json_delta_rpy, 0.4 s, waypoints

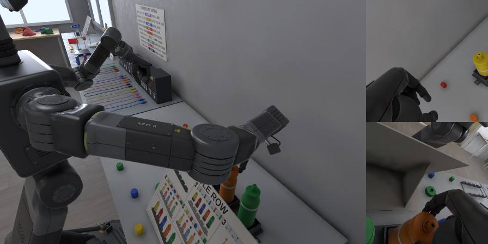R 421 -417 191, -1 -2 -100, -67 74 -1, 48, tips 14 15 124, 24 78 125, 7 78 125, -11 43 56, -22 41 51. L 452 117 351, 0 0 -100, -91 42 0, 8, tips 15 -30 125, 15 -63 126, 6 -43 75, -10 -40 66, -22 -39 59. Base. Camera -47 -673 732, 57 60 -56, 72 -70 -1

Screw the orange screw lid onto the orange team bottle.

{"right": {"position": {"x": -0.9, "y": -1.1, "z": -0.5}, "rotation": {"roll": 0.1, "pitch": -0.2, "yaw": -41.4}, "grip": 0.34, "thumb": {"thumb_x": 3.9, "thumb_y": 39.0, "thumb_z": -11.8}, "index": {"index_x": -2.0, "index_y": -20.5, "index_z": -5.0}, "middle": {"middle_x": -0.2, "middle_y": -20.0, "middle_z": -6.0}, "ring": {"ring_x": -0.2, "ring_y": 0.2, "ring_z": -0.4}, "little": {"little_x": 0.7, "little_y": -0.8, "little_z": 0.8}}, "left": {"position": {"x": -0.2, "y": -0.1, "z": 0.1}, "rotation": {"roll": 0.2, "pitch": -0.2, "yaw": -0.2}, "thumb": {"thumb_x": -0.1, "thumb_y": -0.1, "thumb_z": 0.0}, "index": {"index_x": 1.6, "index_y": 1.2, "index_z": -0.1}, "middle": {"middle_x": -0.1, "middle_y": -0.1, "middle_z": -0.7}, "ring": {"ring_x": 0.0, "ring_y": 0.0, "ring_z": 0.1}, "little": {"little_x": 0.2, "little_y": 0.0, "little_z": 0.1}}, "base": {"forward": 0.0, "left": -0.1, "turn_left": 0.0}}
